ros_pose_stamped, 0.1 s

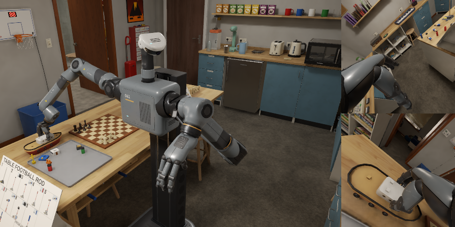R 284 -723 68, 0 -1 -100, 10 -99 1, 45, tips 17 14 124, 26 76 125, 6 76 124, -14 43 56. L 416 443 403, 0 0 -100, -100 0 0, 96, tips 17 13 122, 29 -106 123, 6 -107 125, -18 -107 121. Base. Camera 938 838 914, -72 -56 -42, -62 79 0
right_pose: {position: {x: 0.2838, y: -0.7232, z: 0.0684}, orientation: {x: 0.999, y: 0.052, z: 0.002, w: 0.006}}
right_gripper: {position: 0.0451}
right_thumb: {thumb_x: 0.0166, thumb_y: 0.0144, thumb_z: 0.1235}
right_index: {index_x: 0.0262, index_y: 0.0761, index_z: 0.1247}
right_middle: {middle_x: 0.0056, middle_y: 0.0759, middle_z: 0.1242}
right_ring: {ring_x: -0.0136, ring_y: 0.0432, ring_z: 0.0560}
left_pose: {position: {x: 0.4162, y: 0.4428, z: 0.4033}, orientation: {x: 0.707, y: -0.707, z: 0.001, w: 0.001}}
left_gripper: {position: 0.0960}
left_thumb: {thumb_x: 0.0169, thumb_y: 0.0126, thumb_z: 0.1220}
left_index: {index_x: 0.0291, index_y: -0.1060, index_z: 0.1235}
left_middle: {middle_x: 0.0056, middle_y: -0.1069, middle_z: 0.1246}
left_ring: {ring_x: -0.0180, ring_y: -0.1070, ring_z: 0.1210}
base: {forward: 0.0000, left: 0.0000, turn_left: 0.000}

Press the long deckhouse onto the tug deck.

right_pose: {position: {x: 0.2837, y: -0.7231, z: 0.0534}, orientation: {x: 0.999, y: 0.053, z: 0.000, w: 0.004}}
right_gripper: {position: 0.0301}
right_thumb: {thumb_x: 0.0218, thumb_y: 0.0599, thumb_z: 0.1077}
right_index: {index_x: 0.0242, index_y: 0.0512, index_z: 0.1186}
right_middle: {middle_x: 0.0056, middle_y: 0.0535, middle_z: 0.1167}
right_ring: {ring_x: -0.0134, ring_y: 0.0433, ring_z: 0.0560}
left_pose: {position: {x: 0.4157, y: 0.4439, z: 0.4021}, orientation: {x: 0.707, y: -0.707, z: 0.002, w: 0.001}}
